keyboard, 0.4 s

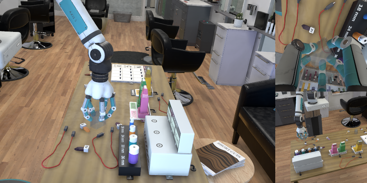R -106 532 940, -1 100 0, 81 0 -59, 32, tips 0 -26 146, 33 -11 146, 11 20 144, -10 20 144, -33 -11 146. Camera 703, 3 41 91, 100 -8 0

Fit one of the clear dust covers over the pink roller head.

> d46 r23 w79 q9 x15 middle 2 0 0 ring -2 -1 1
